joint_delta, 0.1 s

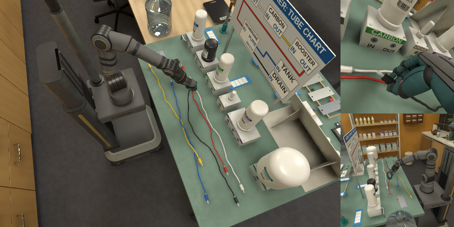R joints 81 -12 53 126 21 27 -1, 428 -146 68, 6 13 -99, 79 -61 -4, 8, tips 12 30 104, 20 51 105, 5 50 105. Torso joints 390. Base. Camera 126 -673 1043, 14 39 -91, 94 -34 0

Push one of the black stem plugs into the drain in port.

R771514757436319529797492t503523489i498489496m499488494 B500500500
